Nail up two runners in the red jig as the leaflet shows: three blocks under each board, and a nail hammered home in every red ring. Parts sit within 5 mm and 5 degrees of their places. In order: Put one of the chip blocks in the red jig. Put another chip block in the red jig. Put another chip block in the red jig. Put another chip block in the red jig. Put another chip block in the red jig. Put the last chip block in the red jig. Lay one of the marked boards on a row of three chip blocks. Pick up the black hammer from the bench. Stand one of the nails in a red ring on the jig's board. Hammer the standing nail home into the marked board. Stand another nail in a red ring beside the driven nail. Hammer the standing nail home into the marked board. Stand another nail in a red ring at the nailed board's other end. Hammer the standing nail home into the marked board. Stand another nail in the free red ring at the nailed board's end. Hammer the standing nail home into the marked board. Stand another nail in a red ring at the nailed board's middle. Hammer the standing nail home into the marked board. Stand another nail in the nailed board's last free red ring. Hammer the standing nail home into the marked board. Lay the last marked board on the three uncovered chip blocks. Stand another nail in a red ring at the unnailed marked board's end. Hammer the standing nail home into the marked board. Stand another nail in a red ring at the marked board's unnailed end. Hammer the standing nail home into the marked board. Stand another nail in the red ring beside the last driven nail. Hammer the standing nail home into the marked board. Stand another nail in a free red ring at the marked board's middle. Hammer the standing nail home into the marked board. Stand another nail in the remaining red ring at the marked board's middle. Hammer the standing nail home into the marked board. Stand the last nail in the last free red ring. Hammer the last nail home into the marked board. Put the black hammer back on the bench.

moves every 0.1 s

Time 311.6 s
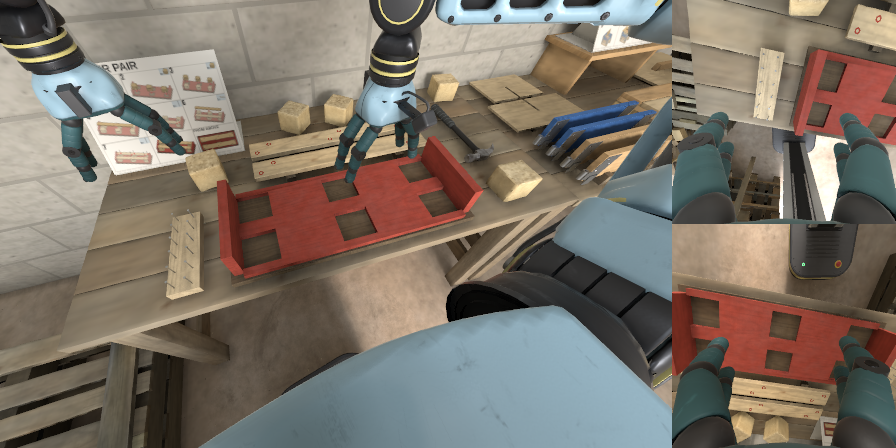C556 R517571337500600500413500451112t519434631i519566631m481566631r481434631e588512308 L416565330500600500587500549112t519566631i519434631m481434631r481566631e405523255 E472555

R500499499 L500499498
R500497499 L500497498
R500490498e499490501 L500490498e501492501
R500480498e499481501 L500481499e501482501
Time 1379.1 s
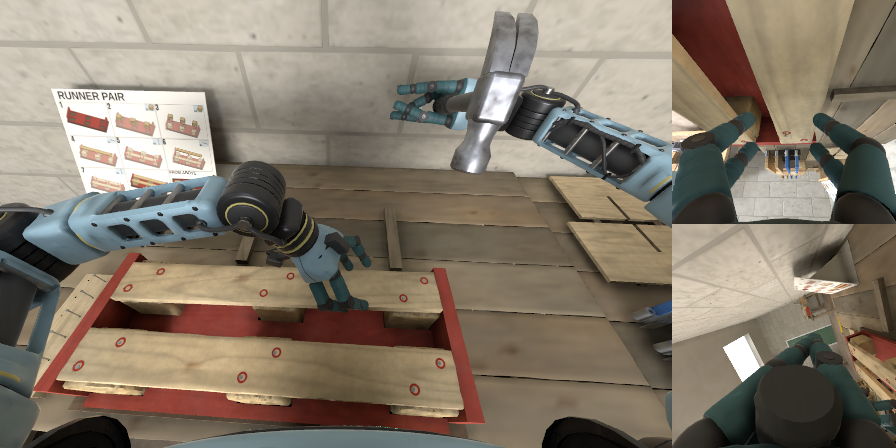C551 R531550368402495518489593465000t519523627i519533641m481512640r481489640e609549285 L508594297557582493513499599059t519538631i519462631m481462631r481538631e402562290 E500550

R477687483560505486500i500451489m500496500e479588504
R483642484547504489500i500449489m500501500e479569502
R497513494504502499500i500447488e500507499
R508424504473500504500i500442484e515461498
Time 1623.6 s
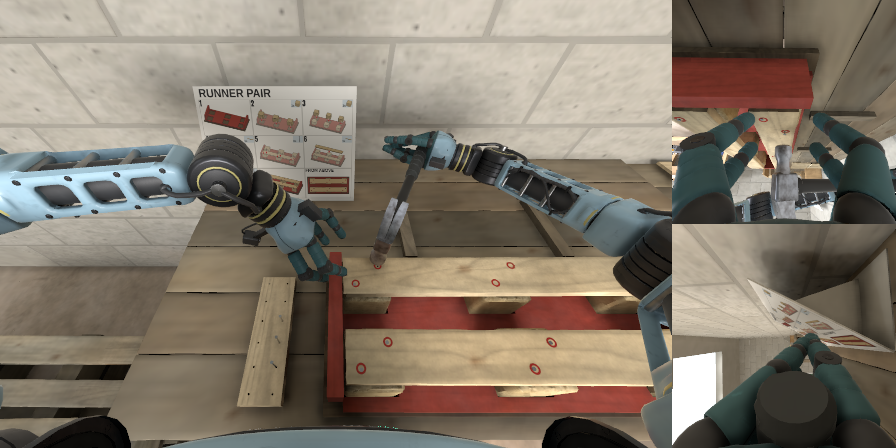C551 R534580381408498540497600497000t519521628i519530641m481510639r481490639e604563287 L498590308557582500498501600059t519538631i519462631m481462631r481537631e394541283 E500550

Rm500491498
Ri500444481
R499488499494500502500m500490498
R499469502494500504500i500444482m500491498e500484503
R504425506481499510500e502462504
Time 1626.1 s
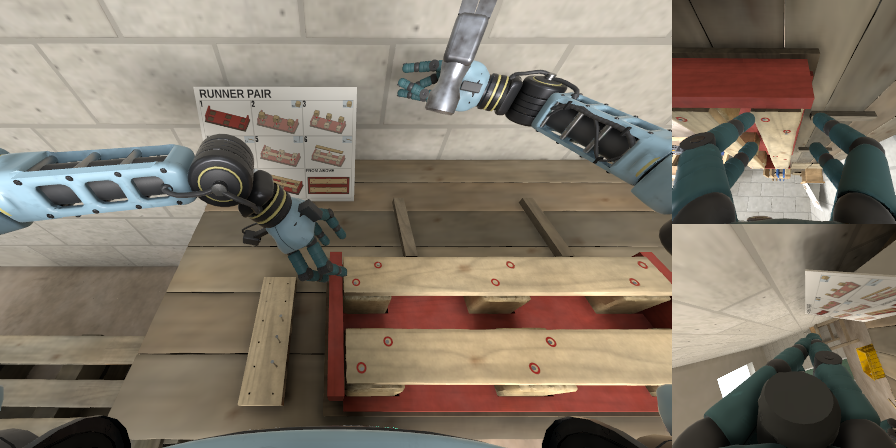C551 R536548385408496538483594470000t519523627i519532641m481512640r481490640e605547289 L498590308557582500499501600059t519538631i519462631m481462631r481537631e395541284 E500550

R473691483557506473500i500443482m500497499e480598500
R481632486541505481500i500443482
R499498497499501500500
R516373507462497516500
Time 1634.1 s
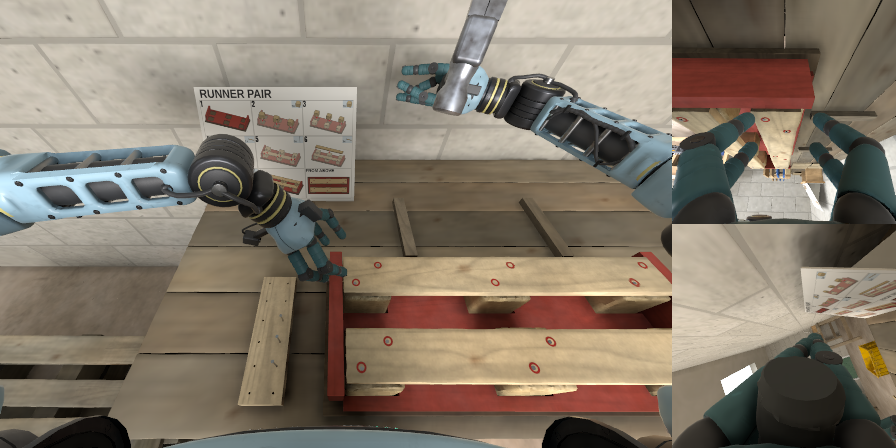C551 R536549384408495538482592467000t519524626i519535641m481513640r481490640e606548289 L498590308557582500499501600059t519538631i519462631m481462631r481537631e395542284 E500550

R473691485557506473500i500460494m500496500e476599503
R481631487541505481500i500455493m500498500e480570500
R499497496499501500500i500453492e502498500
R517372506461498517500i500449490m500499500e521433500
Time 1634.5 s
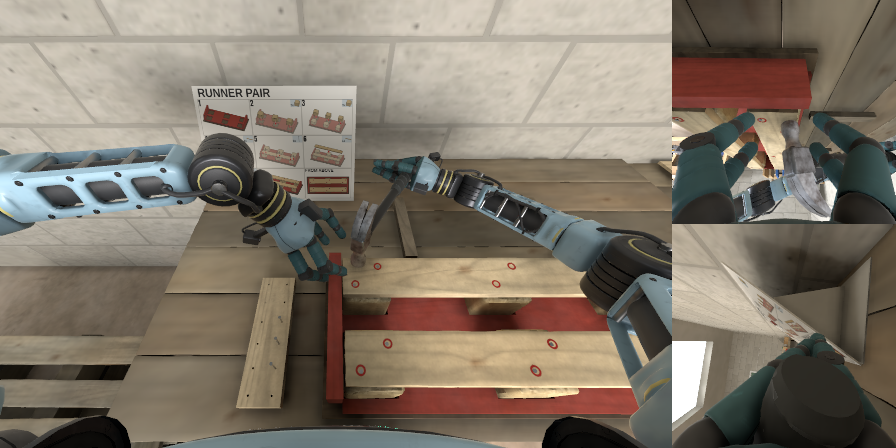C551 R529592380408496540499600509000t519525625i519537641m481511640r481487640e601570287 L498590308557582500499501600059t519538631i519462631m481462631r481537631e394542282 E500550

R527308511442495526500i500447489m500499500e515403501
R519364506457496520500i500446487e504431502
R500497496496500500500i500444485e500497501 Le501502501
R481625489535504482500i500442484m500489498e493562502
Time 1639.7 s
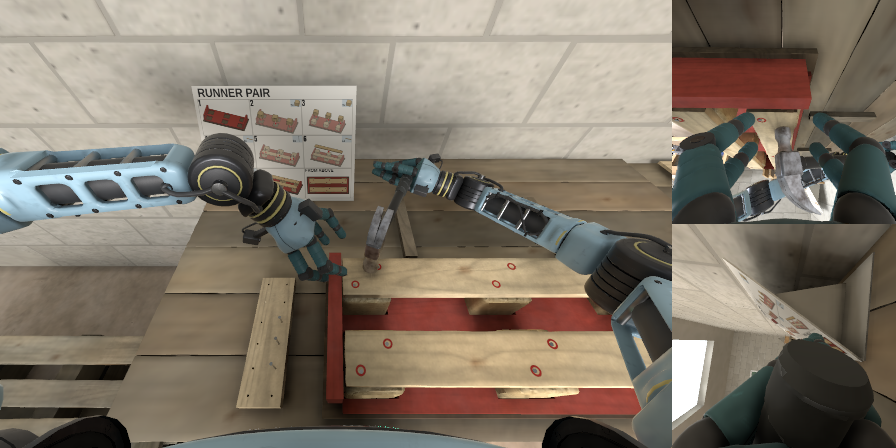C551 R529592378408495540499600510000t519524626i519534641m481511640r481488640e602570286 L498590308557582500499501600059t519538631i519462631m481462631r481537631e394541282 E500550

R525313509444496525500i500441483e518403498
R518368504i500451488m500491498e508434499
R500497496495500500500i500453489m500488498e500497501
R482622490534503483500i500450488m500490498e490562504
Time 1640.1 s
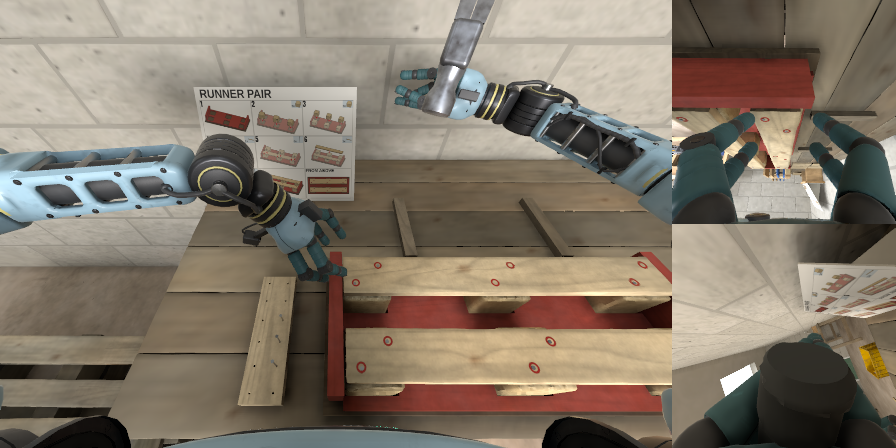C551 R535550381408495539481593468000t519524626i519534641m481512640r481490640e608549287 L498590308557582500499501600059t519538631i519462631m481462631r481537631e395541284 E500550

R474686487556505474500i500446486m500496499e473598505
R482629488t499532463i500444485m500499500e478568502
R499499496499502500500i500442483e503499498
R511421502473499509500i500441483m500500501e518455498
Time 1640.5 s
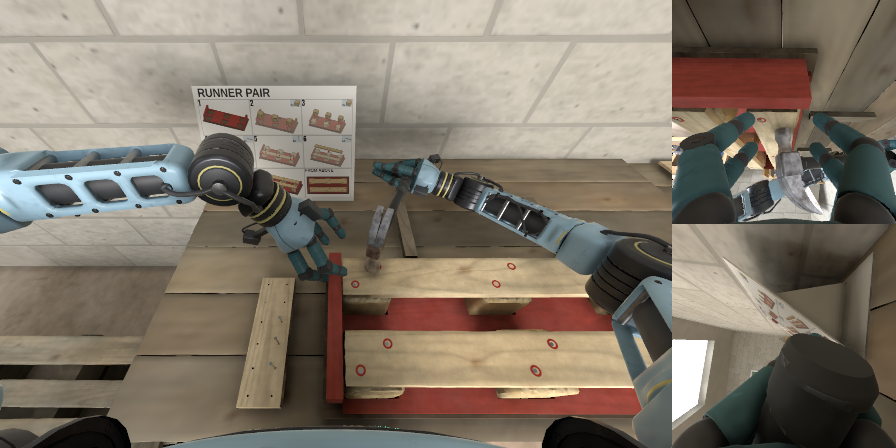C551 R529593378408495540498600509000t518524626i519534641m481510639r481488640e602570286 L498590308557582500499501600059t519538631i519462631m481462631r481537631e394541282 E500550

R513439503475500507500e513463500
R508488502486500501500t500532463i500441482e500488505
R504511503m500495499e496499505
R501507502e497501503
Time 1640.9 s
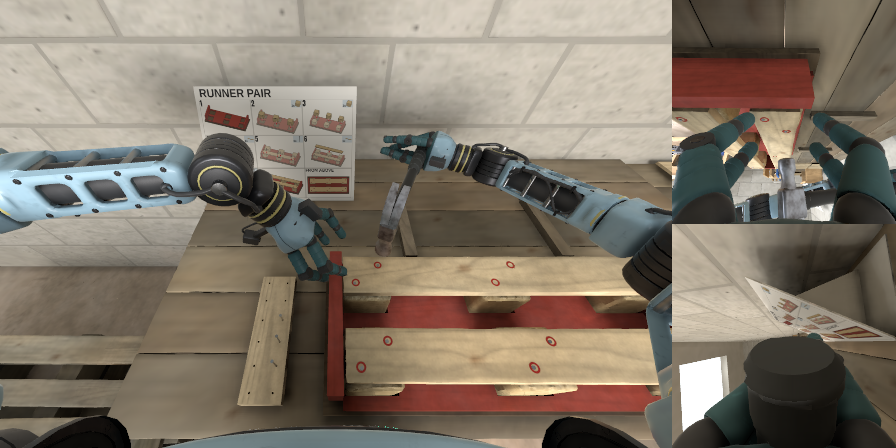C551 R533580380408499540494599490000t518523627i519533641m481519641r481490640e605562287 L498590308557582500499501600059t519538631i519462631m481462631r481537631e394541283 E500550

R499499499497500500500m500492499e498499503
R499497497m500490498e499498501
Rm500489498e499497501
Rm500489498
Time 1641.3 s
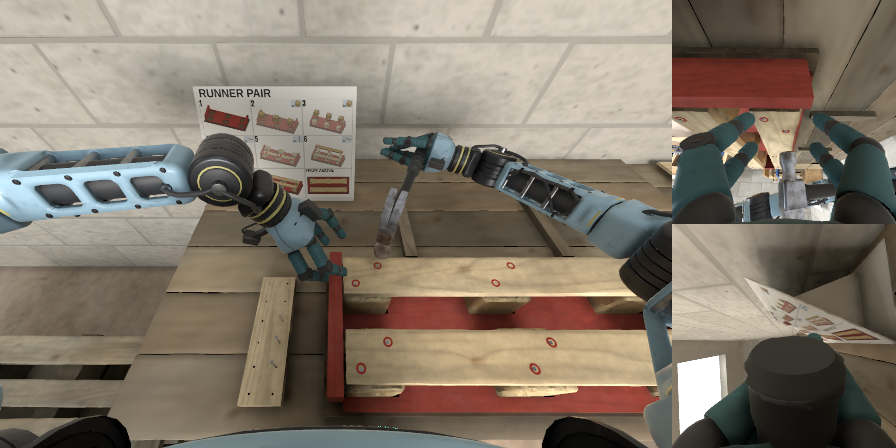C551 R533580380408498540495600492000t518524627i519533641m481516640r481490640e605562287 L498590308557582500499501600059t519538631i519462631m481462631r481537631e394541283 E500550

Rm500489498
R497489497496500502500
R493472494496500505500m500489498e503492500
R497430497485499511500m500489498e506471500
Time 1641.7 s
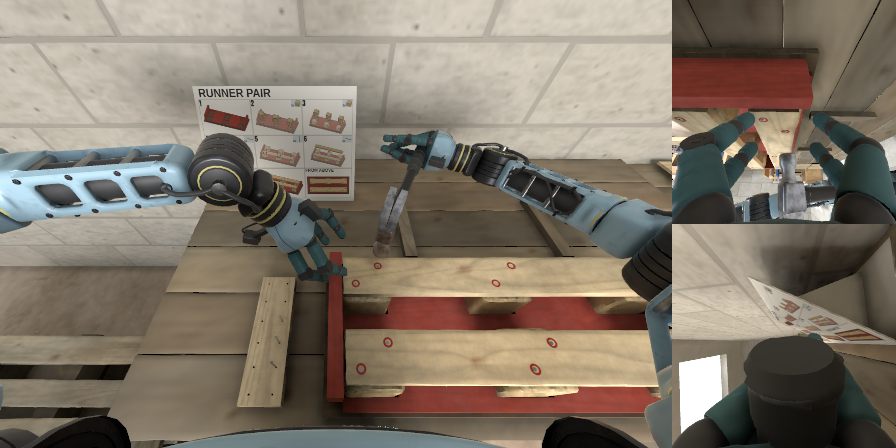C551 R532578380408497540494600493000t518524627i519533641m481514640r481490640e606562286 L498590308557582500499501600059t519538631i519462631m481462631r481537631e394541283 E500550

R507375503464497519500t501533463m500488497e504440500
R510401503468497515500m500487497e502452502
R497506496498500500500m500487497e498503502
R483622490532503483500t500533463m500490497e489561504
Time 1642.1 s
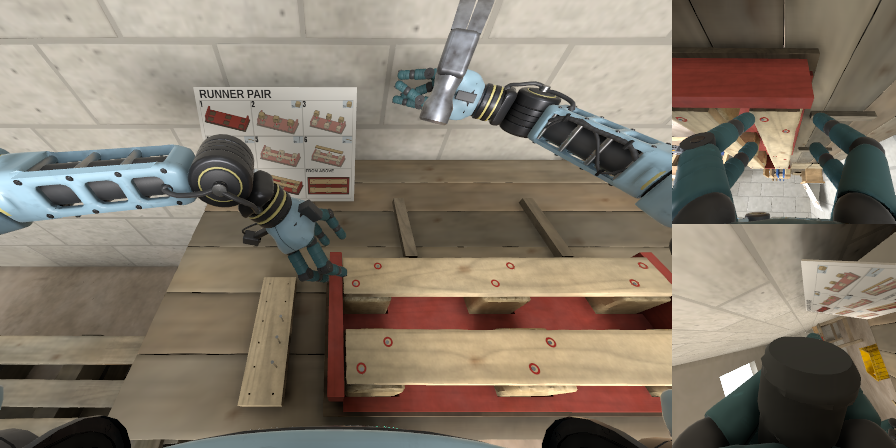C551 R534550381408493539480593470000t519523627i519533641m481505638r481490640e608550286 L498590308557582500499501600059t519538631i519462631m481462631r481537631e395541284 E500550

R475683488553505474500t500532464m500497499e472594506
R483627489538505482500m500503501e478566504
R499499497497502501500e503499498
R514380504462498516500m500505502e522436498
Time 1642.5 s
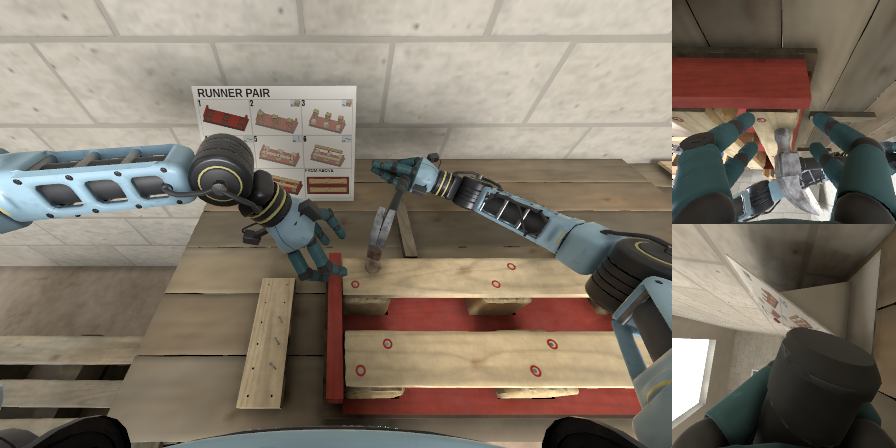C551 R528591377408494539497599510000t519523627i519533641m481506639r481489640e602570286 L498590308557582500499501600059t519538631i519462631m481462631r481537631e394541282 E500550

R524318507445496524500e519405497
R517372503t500533463i500451488m500497500e509435498
R500498496495500500500t500533462i500460492m500494499e500499500
R483620491533503483500t500533462i500457491m500495499e489562505
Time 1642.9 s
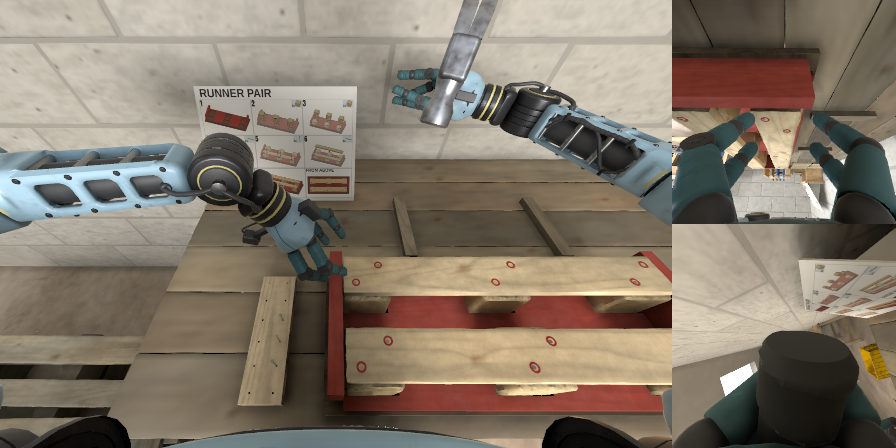C551 R534547380408493539479592467000t519523627i519533641m481515641r481490640e608549286 L498589308557582500499501600059t519538631i519462631m481462631r481537631e394541284 E500550

R475682489555505474500i500454490m500497499e472596506
R482626489539505482500i500449489e478567503
R499498496499502501500i500447488m500495499e502499500
R515379503463498516500i500444486e523436496
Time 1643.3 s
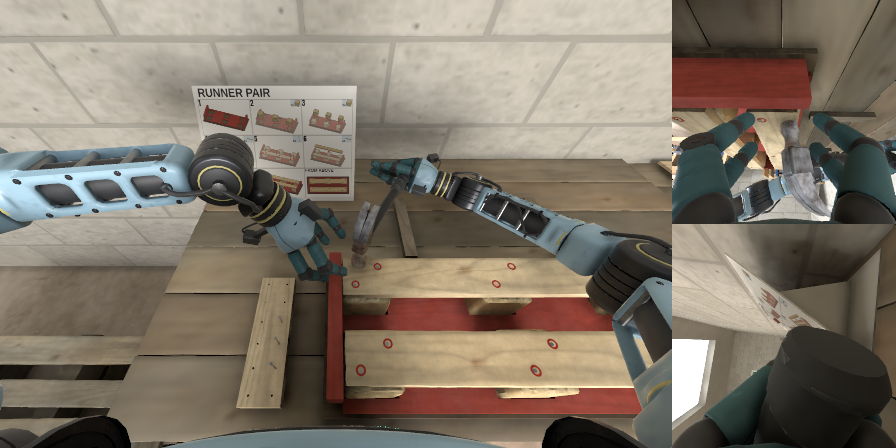C551 R527591377409493540497599510000t519525626i519535641m481511640r481488640e602570285 L498590308557582500499501600059t519538631i519462631m481462631r481537631e394541282 E500550

R525318508444495524500i500442484m500499500e519406498 Le501501501
R517373504459496518500i500451489m500493499e508434499
R499498496495500500500i500466495m500490499e499500501
R483619490533504483500t499533462i500463494m500492499e491560503
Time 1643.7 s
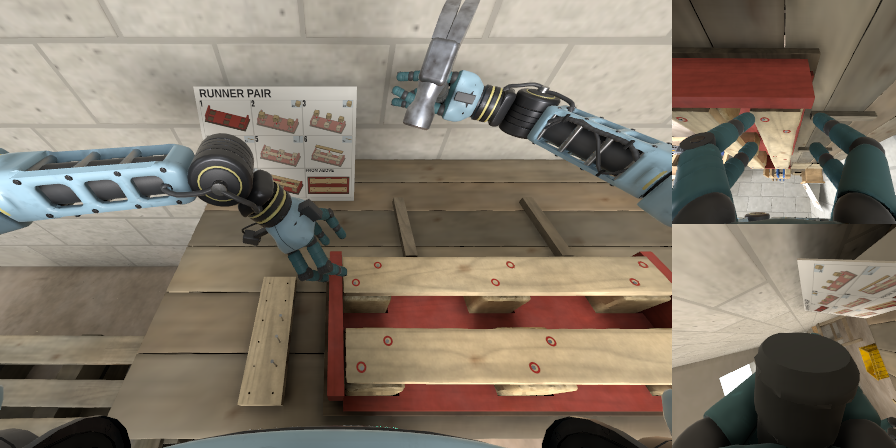C551 R533550380408494539481593469000t519524626i519535641m481512640r481490640e608549286 L498590308557582500499501600059t519538631i519462631m481462631r481537631e395541284 E500550

R476680488554505475500i500458493m500497499e473595505
R483625489i500453492m500500499e477566503
R499498497499501500500i500451491m500501500e501500500
R514379504463498516500i500448489m500500501e522435498
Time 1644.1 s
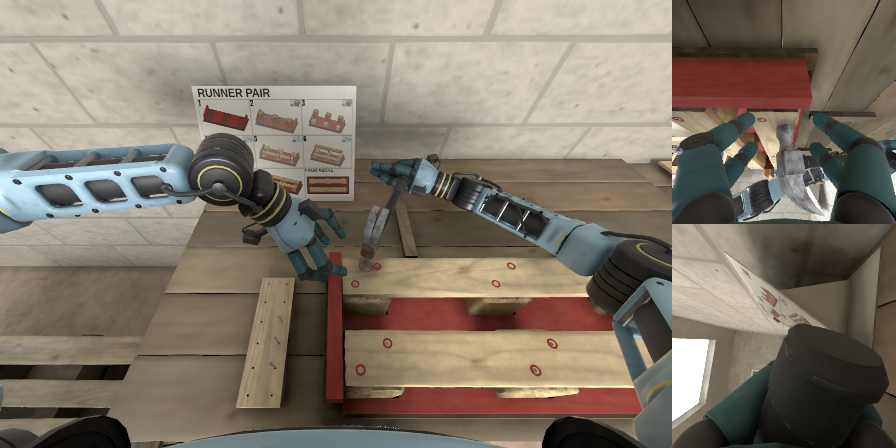C551 R527591377408494539498599510000t518526625i519537641m481510639r481489640e602571285 L498590308557582500499501600059t519538631i519462631m481462631r481537631e394541282 E500550

R524318508445496525500i500445488e519403497
R517372504459497519500t500531463i500452491m500497500
R500498496496500500500i500460494m500491499
R483619490533503483500i500457493m500490498
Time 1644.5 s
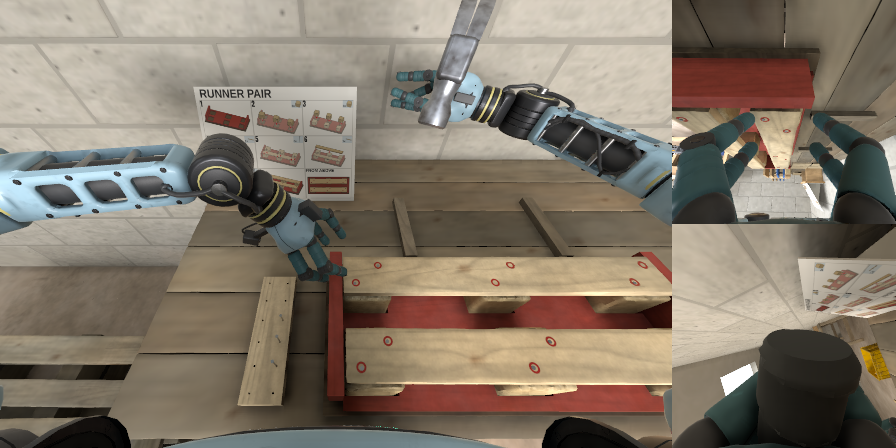C551 R533550380408493539480593469000t518525626i519536641m481515641r481490640e608549286 L498590308557582500499501600059t519538631i519462631m481462631r481537631e395541284 E500550

R475681488554505474500i500454492m500495499e473597506
R483625490i500451491e478568502
R500498497499502500500i500448489e502501499
R513423501474499510500i500445488e518457498
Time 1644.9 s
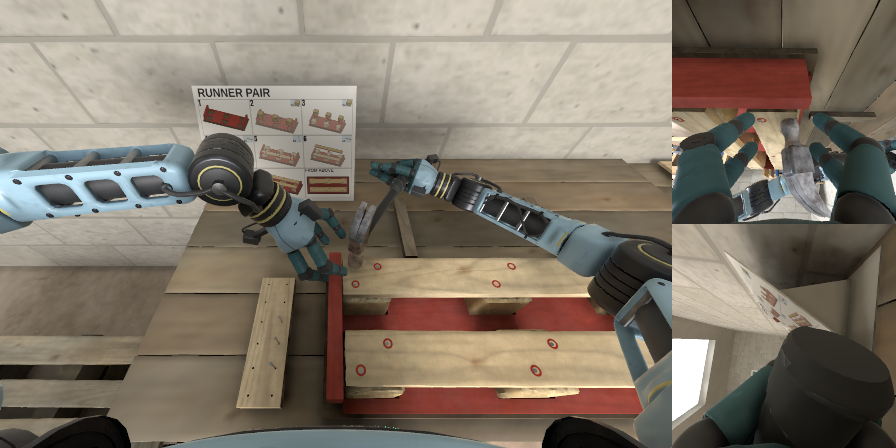C551 R527592376408494540498599510000t518525625i519536641m481511640r481488640e603571285 L498590308557582500499501600059t519538631i519462631m481462631r481537631e394541282 E500550

R516441501475499507500i500443486e514463500
R511489500486499502500i500442485m500496499e502486503
R506511501e497501504
Ri500441484m500495499e497500504
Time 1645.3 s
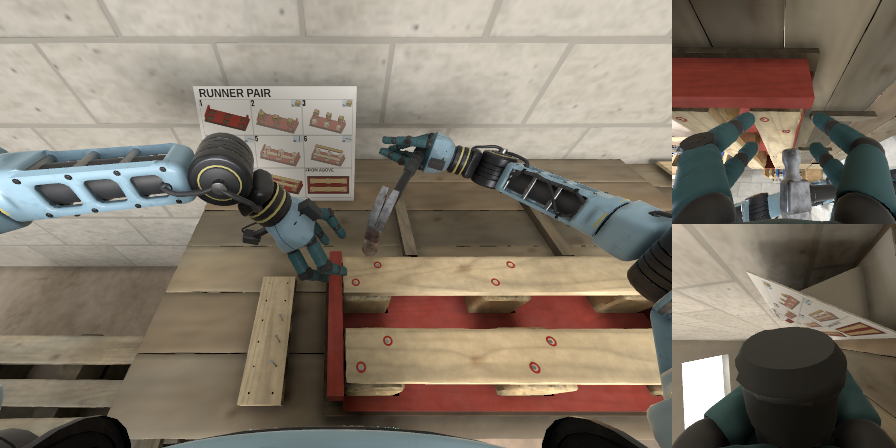C551 R532578378408497540493599491000t518524626i519535641m481517640r481490640e606562286 L498589308557582500499501600059t519538631i519462631m481462631r481537631e394541284 E500550

Rt501532463
Ri500441483m500491499
Ri500440482m500490499
R499494498495500501500m500490499 L502499499501500498500
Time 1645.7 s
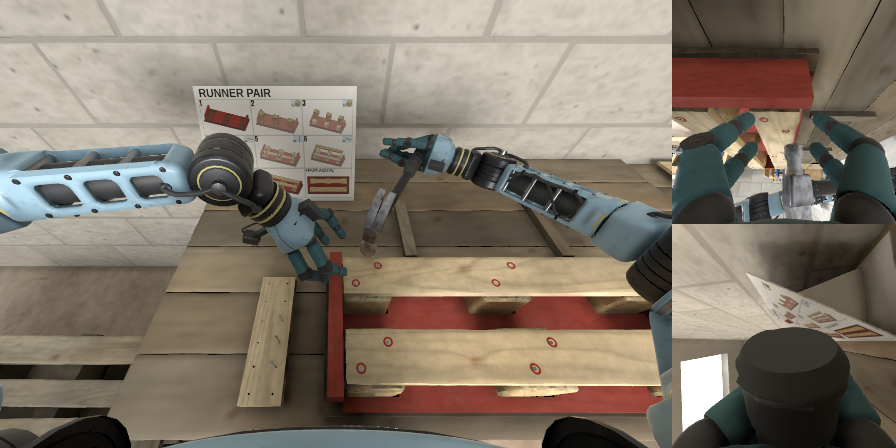C551 R532579378408497540493599493000t519523627i519533641m481518641r481490640e606562286 L498590308557582500499501600059t519538631i519462631m481462631r481537631e394541283 E500550

R499487499493500502500 L508499500500500495500
R499474497489500503500t500533462m500487498 L516497499500500491500
R500460496486500505500m500482497 L526496498500500486500
R500448494483500507500m500480496 L534495498501499481500
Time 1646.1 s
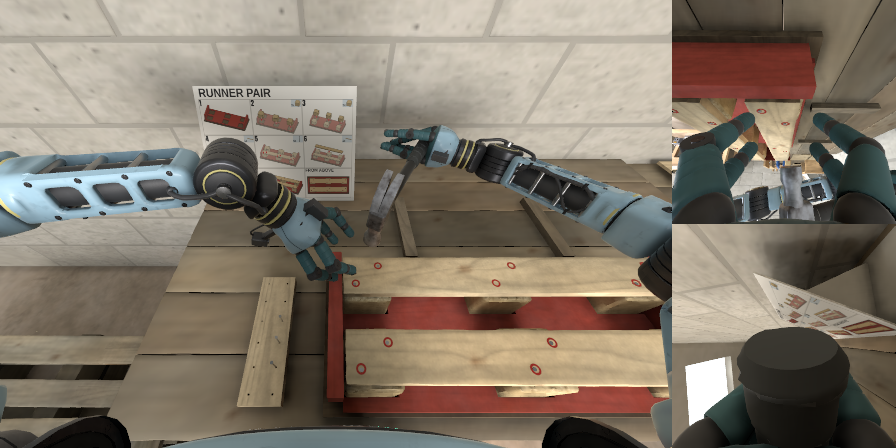C551 R532572378408497540491599487000t519523627i519533641m481518641r481490640e608559284 L503589308564577500499501600059t519538631i519462631m481462631r481537631e395543284 E500550

R500442494481500508500m500480496e507471496 L538495498501499479500
R499450495483499507500m500482496e504475498 L539495498501499478500
R499469497m500484496e501484500 L538495499500500478500
R499487498m500485496e499493502 L539495499500500478500
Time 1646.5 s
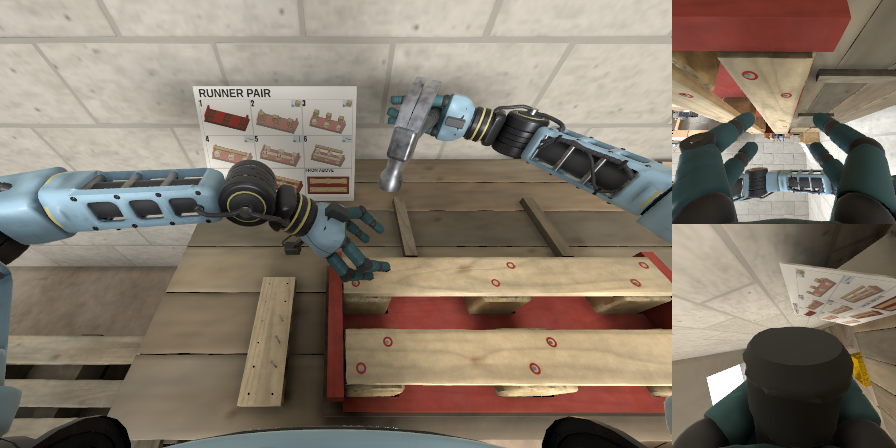C551 R532556377408496540484595472000t519523627i519533641m481510640r481490640e610551283 L517587309581559501499500600059t519538631i519462631m481462631r481537631e399549288 E500550

Re499497502 L539495500501500478500
Re499498502 L532496498501499481500
R499499498496500501500t499533462m500490497e499499501 L518497498
Re499499502
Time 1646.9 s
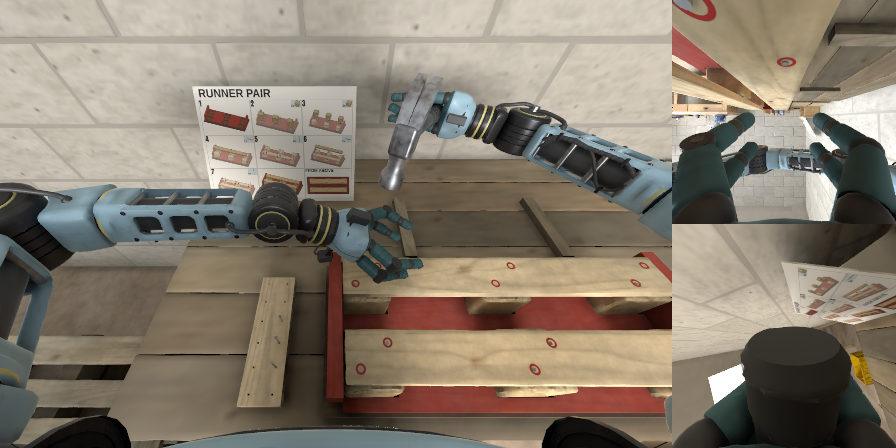C551 R532556376408496540484595472000t519523627i519533641m481507639r481490640e610551283 L529585309592540502498500600059t519538631i519462631m481462631r481537631e404556291 E500550

R499498498m500492498e498498501 L500499498
Rm500491497e498497502
Rt500533462e498496502
Rm500491498
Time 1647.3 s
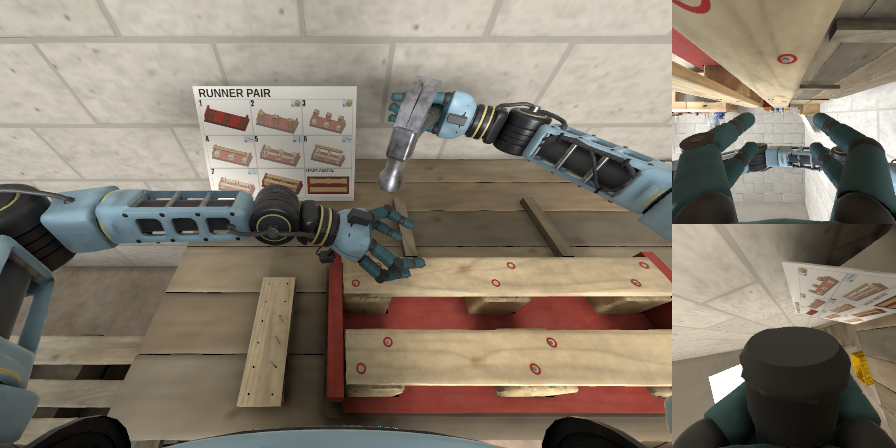C551 R532555376408496540484595472000t518523627i519533641m481507638r481490640e610551283 L529585309592539502498500600059t519538631i519462631m481462631r481537631e404556291 E500550

Rm500493499
hold
Rm500491498
Rm500491498 L500500498
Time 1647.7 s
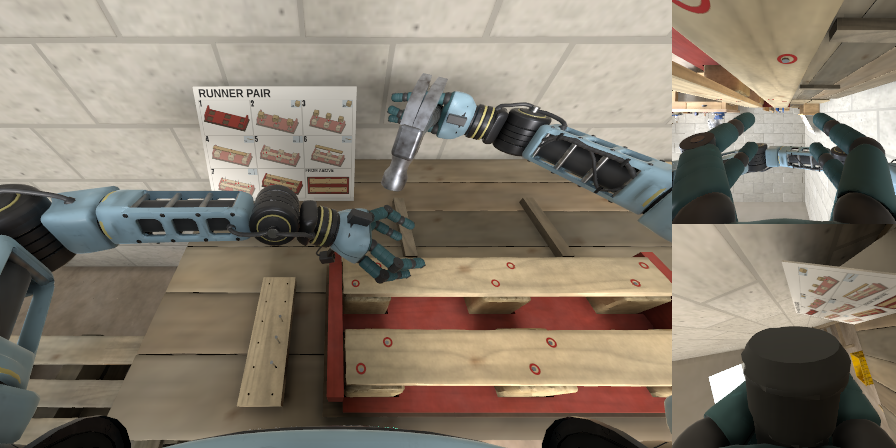C551 R532556376408496540484595472000t518523627i519533641m481512640r481490640e610551283 L529585309592539502498500600059t519538631i519462631m481462631r481537631e404556291 E500550

hold
Rm500489497
Rm500488497 L500499498
Rm500488497
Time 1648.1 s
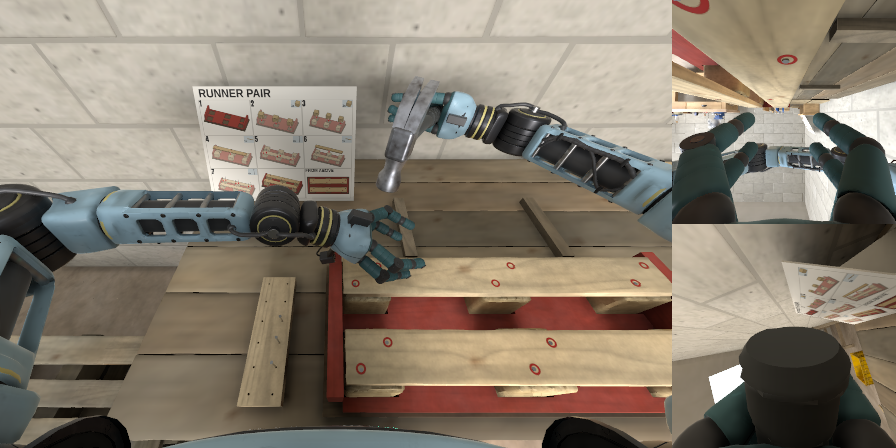C551 R532556376408496540484595472000t518523627i519533641m481511640r481490640e610551283 L529585309592539502498500600059t519538631i519462631m481462631r481537631e404556291 E500550

hold
Rt501533462m500489497
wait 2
Rm500489497
hold
Rt500533462 L499499498
L494494498
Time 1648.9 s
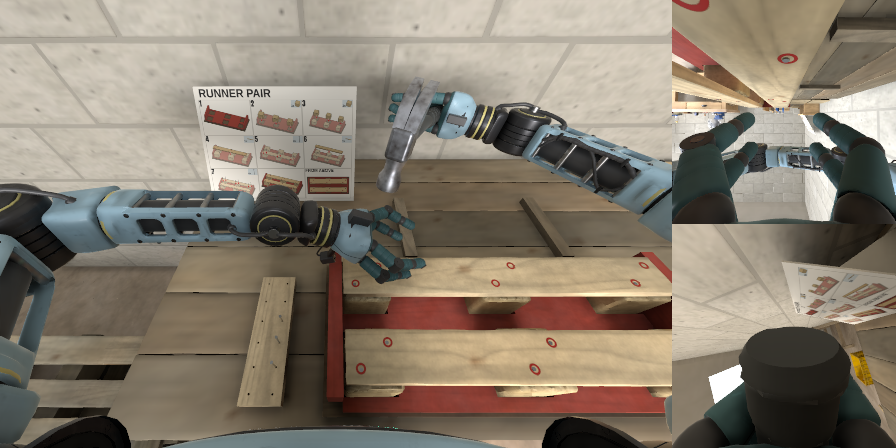C551 R532556376408496540484595472000t519523627i519533641m481508639r481490640e610551283 L529585309592539502498500600059t519538631i519462631m481462631r481537631e404556292 E500550

L488488498
Rm500490498 L477480497500501501500
R498498497m500491498 L468475495500502502500
R493500495496499500500m500492498 L463482492501505506500
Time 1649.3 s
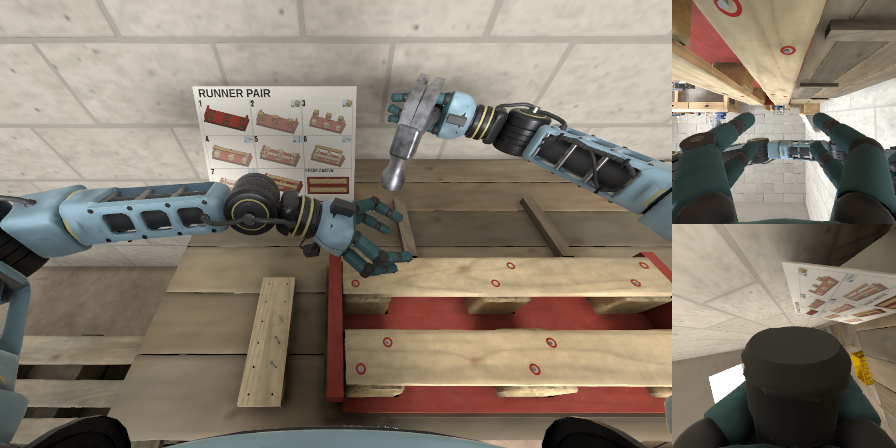C551 R532556376408496540484595472000t519523627i519533641m481510640r481490640e610551283 L521579308591541501499499600059t519538631i519462631m481462631r481537631e398555287 E500550

R486504492497496500500m500492498e495501506 L463493488502507511500
R473510486499492500500e491504510 L464505485503510515500
R462515481501489500500e487508514 L465511483503511517500
R454518476503486500500t499533462e483510517 L465514482503512518500
